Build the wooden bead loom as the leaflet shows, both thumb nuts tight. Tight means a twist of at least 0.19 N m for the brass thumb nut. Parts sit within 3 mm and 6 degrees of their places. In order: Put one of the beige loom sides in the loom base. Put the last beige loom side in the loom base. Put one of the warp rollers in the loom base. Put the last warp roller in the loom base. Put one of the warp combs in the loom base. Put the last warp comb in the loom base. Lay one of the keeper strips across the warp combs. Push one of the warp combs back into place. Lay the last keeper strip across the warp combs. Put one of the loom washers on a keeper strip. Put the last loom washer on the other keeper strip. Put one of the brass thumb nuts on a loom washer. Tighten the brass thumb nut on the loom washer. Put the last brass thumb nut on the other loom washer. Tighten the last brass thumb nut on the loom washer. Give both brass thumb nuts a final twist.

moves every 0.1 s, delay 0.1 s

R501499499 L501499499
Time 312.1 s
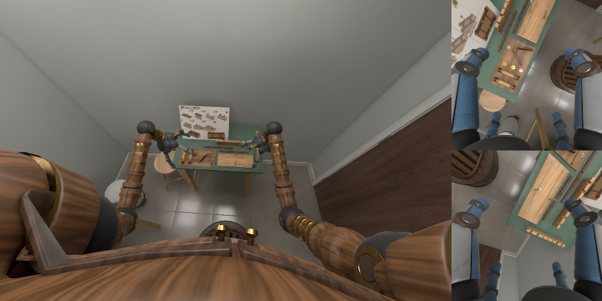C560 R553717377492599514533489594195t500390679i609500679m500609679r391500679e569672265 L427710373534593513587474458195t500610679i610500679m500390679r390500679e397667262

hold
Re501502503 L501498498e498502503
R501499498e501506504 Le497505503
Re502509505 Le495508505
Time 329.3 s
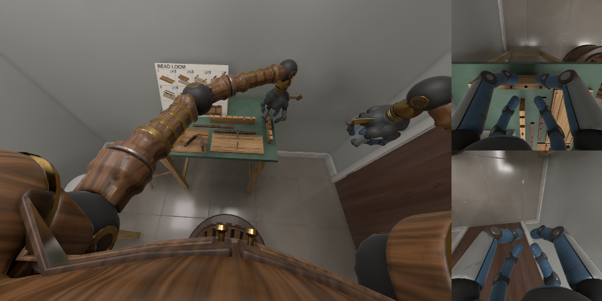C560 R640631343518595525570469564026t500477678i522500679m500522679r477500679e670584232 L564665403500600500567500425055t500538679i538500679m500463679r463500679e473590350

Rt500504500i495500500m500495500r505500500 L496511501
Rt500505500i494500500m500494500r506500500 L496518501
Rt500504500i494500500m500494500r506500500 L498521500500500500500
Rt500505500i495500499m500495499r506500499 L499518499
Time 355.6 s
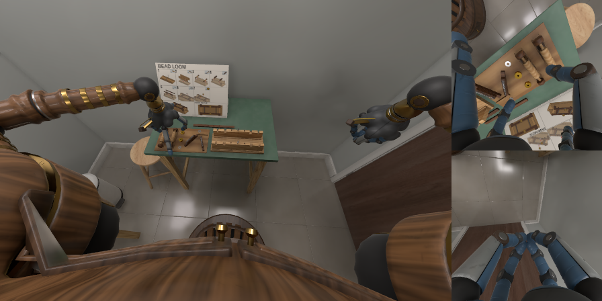C560 R641631343518595525570469564005t500487678i511500679m500512678r488500678e671584233 L422659375499599511400500494091t500562679i641500662m500451679r354500658e343570302

L456515508489508500500t500487500m500513500e497499495
L468519505494506500500t500487500m500513500e499505498
L480520503497503500500t500487500m500513500e499510498
L491515501t500487500m500506500
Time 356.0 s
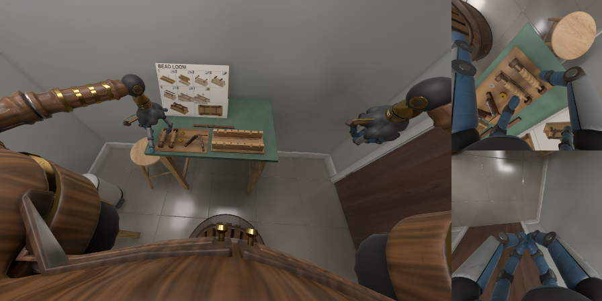C560 R641631343518595525570469564005t500487678i511500679m500512678r488500678e672584233 L407667377501600499400501504058t500545679i641500662m500467680r354500658e342571299

L498511499500501501500t500487499m500505499
L500507499t500487499
L500503499t500498499i505500496m500506498
L500502499t500501500i505500495m500501500
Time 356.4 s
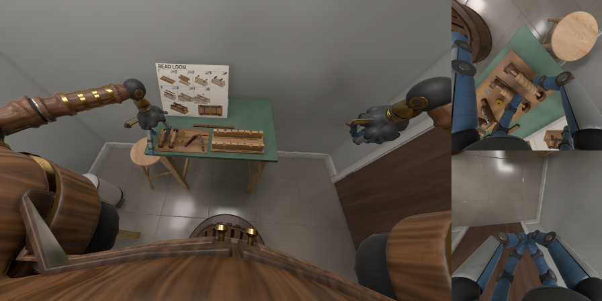C560 R641631343518595525570469564005t500487678i511500679m500512678r488500678e671584233 L406671377500600499400500505039t500531678i641500662m500472678r354500658e342574299

Lt500499500
Lt500496499i503500497m500503499
Lt500493498i500500499m500508496r504500503
Lt500499501i505500495m500499501r500500499
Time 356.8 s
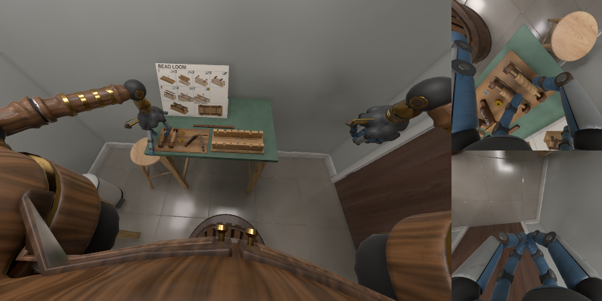C560 R641631343518595525570469564005t500487678i511500679m500512678r488500678e672584233 L406671377500600499400500505032t500528677i640500663m500476677r356500659e343574299

Lt500501501i506500495m500499501r499500499
Lm500495502r497500497
Lt500499501i505500496
Li502500498
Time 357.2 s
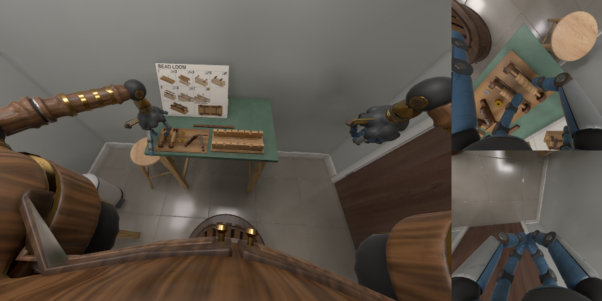C560 R641631343518595525570469564005t500487678i511500679m500512678r488500678e672584233 L406671377500600499400500505036t500529678i644500659m500474678r355500658e343574299

Lt500499500i501500499
L501500499
hold
hold
L500509499501500500500
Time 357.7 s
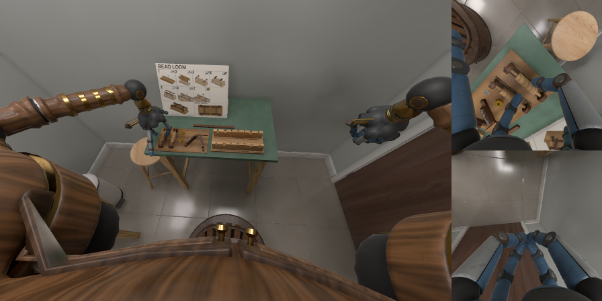C560 R641631343518595525570469564005t500487678i511500679m500512678r488500678e672584233 L407672377500600499400500505036t500528679i646500658m500472679r354500657e343574300

L501518499
L501519499
L501513500
L500507499
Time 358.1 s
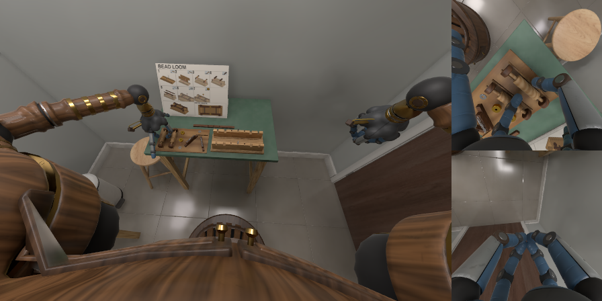C560 R641631343518595525570469564005t500487678i511500679m500512678r488500678e672584233 L407678377500600500400500505036t500528679i646500658m500472679r354500657e343579300

hold
hold
hold
Lt500497500m501501501
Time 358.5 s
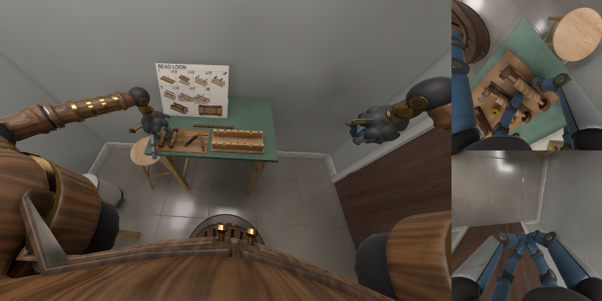C560 R641631343518595525570469564005t500487678i511500679m500512678r488500678e672584233 L407679378500600500400500505035t500528679i646500658m499473678r354500657e343580300

Lt500492500m501507501
Lm500505500
Lt500496498i498500501m500506497r501500502
Lt500493497i495500505m500511495r504500504
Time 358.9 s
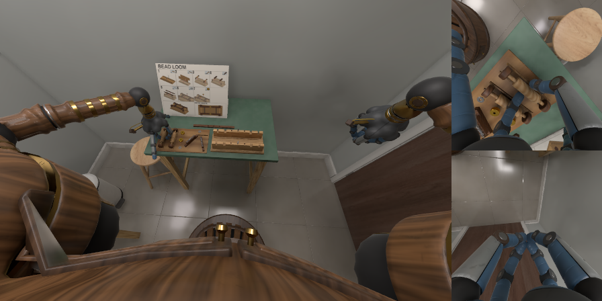C560 R641631343518595525570469564005t500487678i511500679m500512678r488500678e672584233 L407680377500600500400500505021t500520678i645500658m500479678r354500657e343580300

Lt500493497i492500506m500512495r508500506
L500497499t500493497i492500506m500509496r508500506
L500490500i492500506r508500506e499492501
L501480499501500500500i492500505m500509496r508500506e499488501
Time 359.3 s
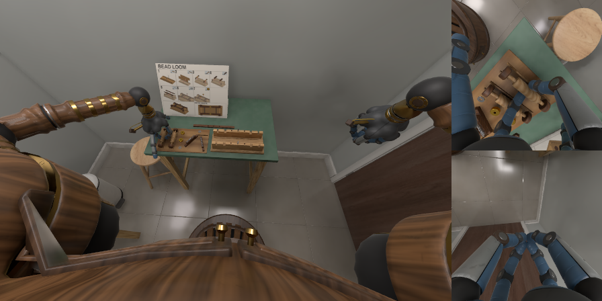C560 R641631343518595525570469564005t500487678i511500679m500512678r488500678e672584233 L407678378500600500400500505017t500519678i636500666m500482677r363500665e343578300

L508468498502500500500i492500505r508500505e500482503
L518459497503500500500i492500505r508500505
L532459496506500501500i492500505m500509495r508500505
L545465495509500501500t500493497i491500505r508500505
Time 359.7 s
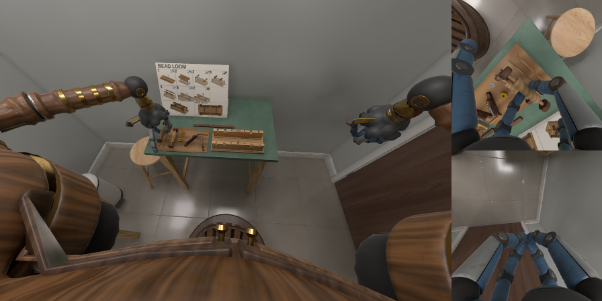C560 R641631343518595525570469564005t500487678i511500679m500512678r488500678e672584233 L415661377499600506400499504017t500519678i626500672m500482678r373500671e343569301

L553473494512500500500i491500504r509500504e512492519
L557479493513500499500i493500504r508500504e515497523
L558484493511501498500e518503527
L558488493509501497500e521507530
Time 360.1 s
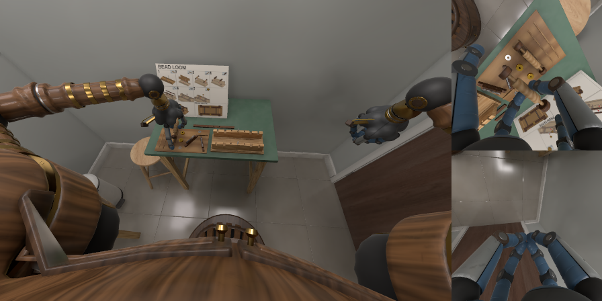C560 R641631343518595525570469564005t500487678i511500679m500512678r488500678e671584233 L440652375499597524400498504017t500519678i617500677m500482677r383500676e349567310

L559490494506501496500e526507534
L559493494503501495500e531509536
L559494495501501495500e534512536
L559495495500501495500e539512536
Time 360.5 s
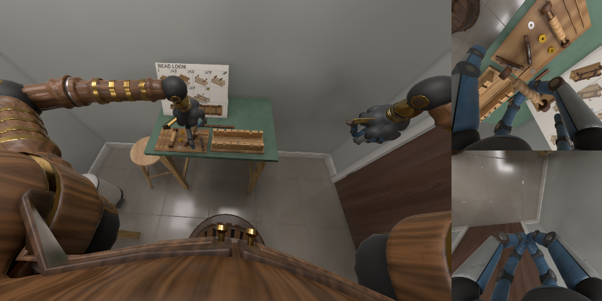C560 R641631343518595525570469564005t500487678i511500679m500512678r488500678e671584233 L466648373505595530400504505017t500519678i616500677m500482677r384500677e362571326

L559497495499501496500e542509536
L559499494499501496500e545509534
L560500494497501497500e550510533
L559500495495501498500e554508531
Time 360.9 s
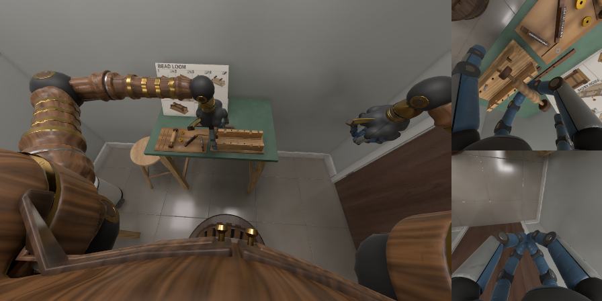C560 R641631343518595525570469564005t500487678i511500679m500512678r488500678e671584233 L493648371510596527401509506017t500519678i616500677m500482677r384500677e383575342

L559501496492500500500e558507529
L559503496490500502500e565505527
L559506496489501504500e572503524
L558508496489501505500e572506518
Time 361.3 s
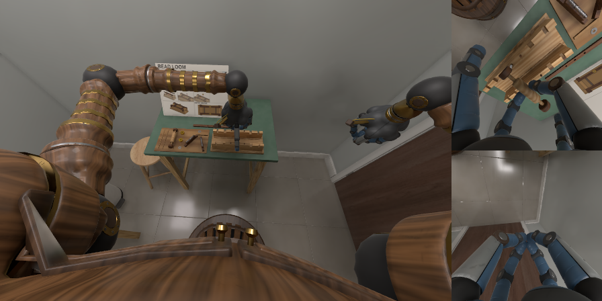C560 R641631343518595525570469564005t500487678i511500679m500512678r488500678e671584232 L520650370506599512400506505017t500519678i616500677m500482677r384500677e411576354

L555510496491500505500e570507512
L548514496493500504500e560509506
L535518496e544510502
L521519498500500500500e526512499
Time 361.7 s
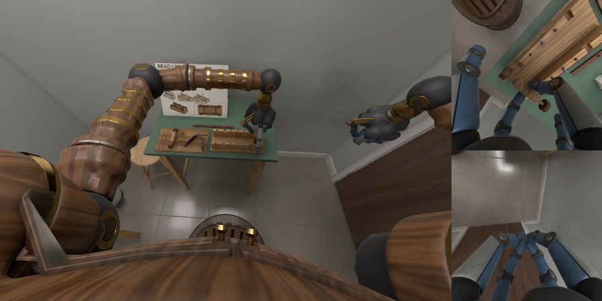C560 R640631343518595525570469564005t500487678i511500679m500512678r488500678e670584232 L541656368500600500400500505017t500519678i616500677m500482677r384500677e437579357

L509517499e512512498
L501513499e504508499
L498508499
L498504500
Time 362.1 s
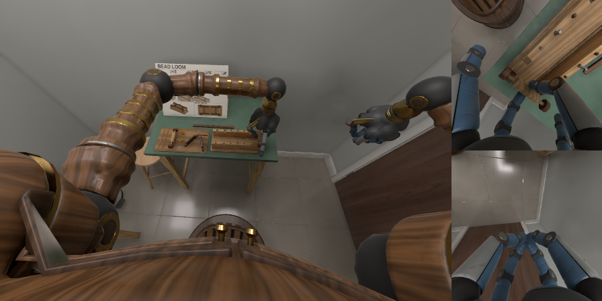C560 R640631343518595525570469564005t500487678i511500679m500512678r488500678e671584232 L544663368500600501400500505017t500519678i616500677m500482677r384500677e440583357

L499501500
L499501499
hold
hold
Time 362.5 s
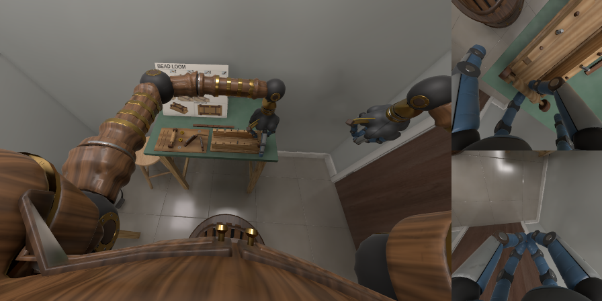C560 R640631343518595525570469564005t500487678i511500679m500512678r488500678e671584232 L544663368500600501400500505017t500519678i616500677m500482677r384500677e440583357

hold
hold
hold
L498499499
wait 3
L498500499499500500500
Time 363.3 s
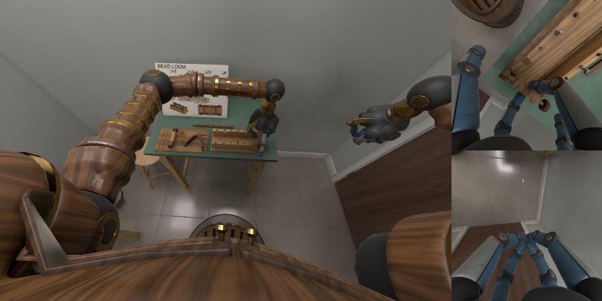C560 R640631343518595525570469564005t500487678i511500679m500512678r488500678e671584232 L543663368500600501400500505017t500519678i616500677m500482677r384500677e440583357

L498502500499501500500
L498503501
L498504500
L498505499
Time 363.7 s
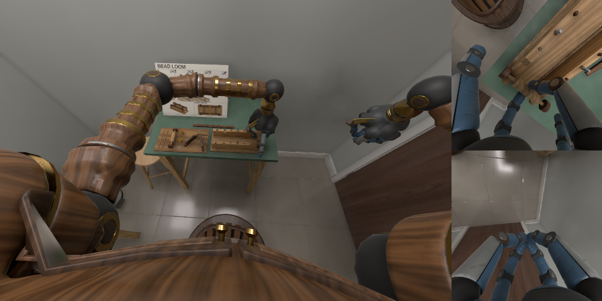C560 R640631343518595525570469564005t500487678i511500679m500512678r488500678e671584232 L543665368500600500400500506017t500519678i616500677m500482677r384500677e439584357

L499505499
L499505500
L499505500
L498505499
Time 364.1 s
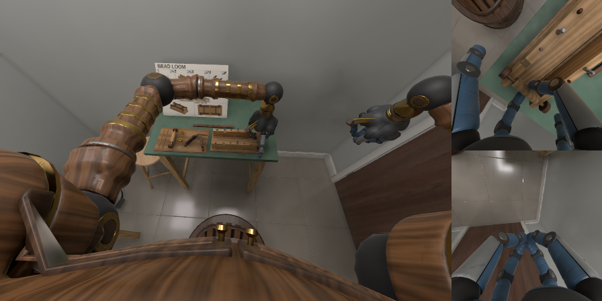C560 R640631343518595525570469564005t500487678i511500679m500512678r488500678e671584233 L543667368500600500400500506017t500518678i616500677m500482678r384500677e440586357

L498505499
L498504500
hold
hold
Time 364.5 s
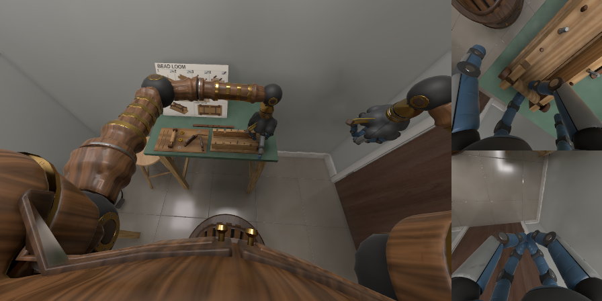C560 R640631343518595525570469564005t500487678i511500679m500512678r488500678e671584233 L543669368500600500400500506017t500518678i616500677m500481678r384500677e439587357

L499501499t500496498m499507497
Lt500499499m500503499
Lt500501500m500499500
Lt500501500m500499500
Lt500502500m500499499
Lt500503500m500498499
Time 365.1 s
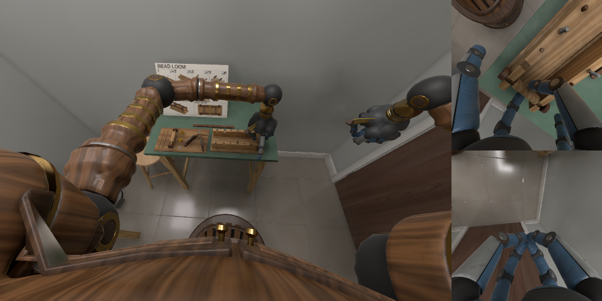C560 R640631343518595525570469564005t500487678i511500679m500512678r488500678e671584233 L543670368500600500400500506020t500519678i616500677m500479678r384500677e440587356

Lt500506500i505500497m500495500r495500497
Li516500491m500494501r484500491
Lt500503501i517500490m500497501r483500490
L499492499t500503501i516500490m500497501r484500490
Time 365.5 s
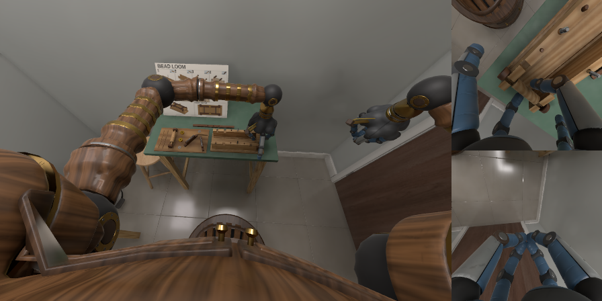C560 R640631343518595525570469564005t500487678i511500679m500512678r488500678e671584232 L543670368500600500400500506031t500525678i626500672m500474678r374500672e440587356

L498484499i515500489r487500491
L495478500i512500491r490500492e498488502
L491476500r492500494e494486502
L478478501502500499500i503500497e478488501
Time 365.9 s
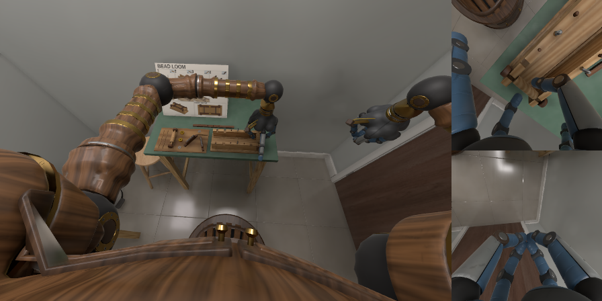C560 R640631343518595525570469564005t500487678i511500679m500512678r488500678e671584232 L542663368500600500400500505035t500527679i644500659m500473679r358500661e437583357

L461484502504500497500i501500499e457493498
L447488504508500495500e438496493
L440491504511500493500e429496487
L438495503512500493500e426498480
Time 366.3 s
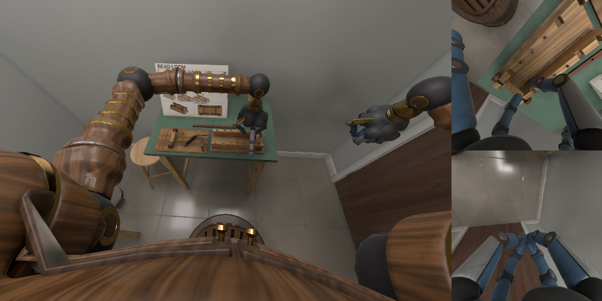C560 R640631343518595525570469564005t500487678i511500679m500512678r488500678e671584232 L524656370506599510400505506035t500527679i646500658m500473679r354500658e411580354

L439496503512499495500e432497476
L440497503510499498500
L439499504507500501500
L439499505504499503500e451491472
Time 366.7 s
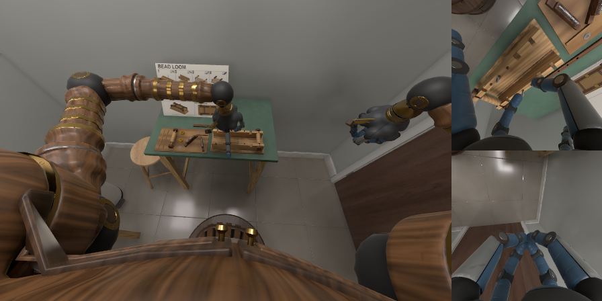C560 R641631343518595525570469564005t500487678i511500679m500512678r488500678e671584232 L498655372512596527401511507035t500527679i646500658m500473679r354500658e382579341

L439500505501499504500e457488472
L439501505499499504500e460489470
L439502505498499505500e463487470
L440503505496499505500e468488471
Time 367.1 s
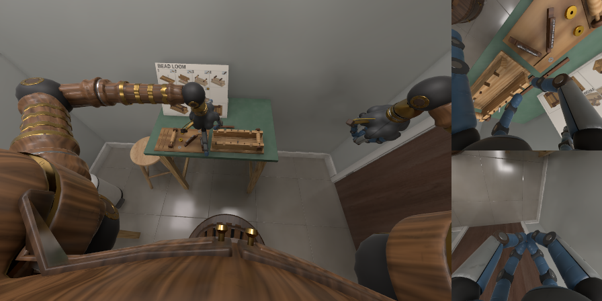C560 R641631343518595525570469564005t500487678i511500679m500512678r488500678e671584232 L471655375507596529400506506035t500527679i646500658m500473679r354500658e363573327

L440504506493499505500e473489473
L439505507489499504500e478488476
L440508507485499503500e482490480
L444511507486500502500e487497484
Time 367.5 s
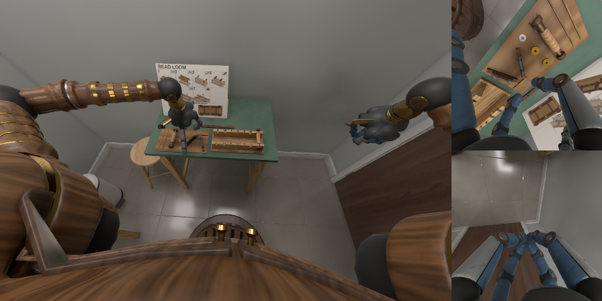C560 R641631343518595525570469564005t500487678i511500679m500512678r488500678e671584233 L444658377501599516400500505035t500527679i646500658m500473679r354500658e352569315

L449513506488500501500e490501487
L460517503492499501500
L472519502
L485517501499500501500
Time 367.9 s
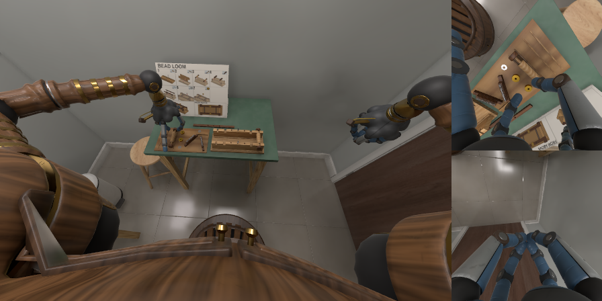C560 R641631343518595525570469564005t500487678i511500679m500512678r488500678e672584233 L424664379500600500400500504035t500527679i646500658m500473679r354500658e348570309

L495514500
L500510499
L500505499
L500502499
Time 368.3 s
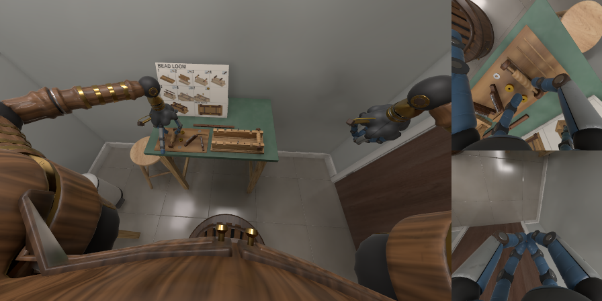C560 R641631343518595525570469564005t500487678i511500679m500512678r488500678e671584233 L421670379500600499400500505035t500527679i646500658m500473679r354500658e349573309

L500501499
hold
hold
hold
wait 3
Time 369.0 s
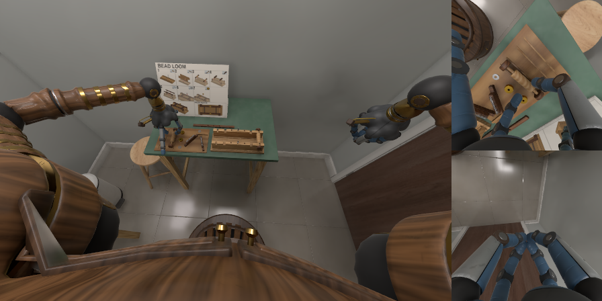C560 R641631343518595525570469564005t500487678i511500679m500512678r488500678e672584233 L422671379499600500400499505035t500527679i646500658m500473679r354500658e349573310

L500500499
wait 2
L500505499
L500511499
L500515499
L501516499e503507503
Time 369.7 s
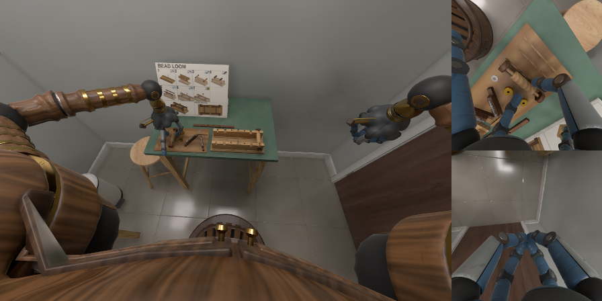C560 R641631343518595525570469564005t500487678i511500679m500512678r488500678e671584233 L422675379499600499400499505035t500527679i646500658m500473679r354500658e349576310

L501512499
L500507499
hold
hold
